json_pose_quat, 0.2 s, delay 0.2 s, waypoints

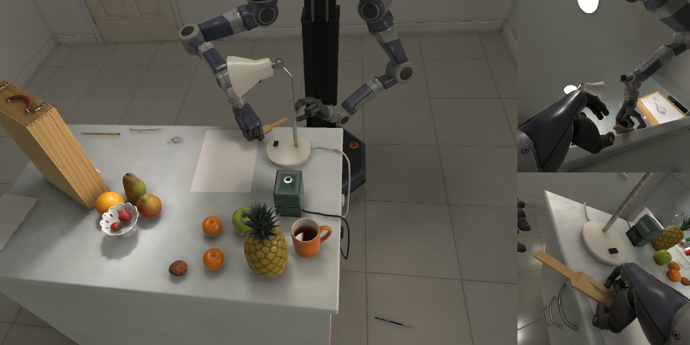R 502 -211 897, 0 1 -100, 76 65 0, 18, tips 17 24 107, 17 68 108, 7 45 63, -10 42 56, -22 42 51. L 386 -71 903, 64 -76 0, 0 0 -100, 32, tips 15 -23 124, 23 -70 125, 6 -70 125, -10 -40 66, -22 -39 60. Camera 1545 95 1955, -62 -19 -76, -15 98 -13
{"right": {"position": [0.502, -0.211, 0.897], "rotation": [0.002, -0.421, -0.907, -0.002], "gripper": 0.018, "thumb": [0.017, 0.024, 0.107], "index": [0.017, 0.068, 0.108], "middle": [0.007, 0.045, 0.063], "ring": [-0.010, 0.042, 0.056], "little": [-0.022, 0.042, 0.051]}, "left": {"position": [0.386, -0.071, 0.903], "rotation": [0.242, -0.244, 0.665, -0.663], "gripper": 0.032, "thumb": [0.015, -0.023, 0.124], "index": [0.023, -0.070, 0.125], "middle": [0.006, -0.070, 0.125], "ring": [-0.010, -0.040, 0.066], "little": [-0.022, -0.039, 0.060]}}

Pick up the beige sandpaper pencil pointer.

{"right": {"rotation": [0.002, -0.422, -0.907, -0.002], "gripper": 0.003, "thumb": [0.017, 0.031, 0.104], "index": [0.018, 0.061, 0.105], "ring": [-0.010, 0.041, 0.057]}, "left": {"position": [0.400, -0.086, 0.904], "rotation": [0.240, -0.242, 0.666, -0.663], "gripper": 0.024, "thumb": [0.015, -0.027, 0.124], "index": [0.023, -0.067, 0.125], "middle": [0.006, -0.066, 0.125], "ring": [-0.010, -0.040, 0.065], "little": [-0.021, -0.039, 0.059]}}
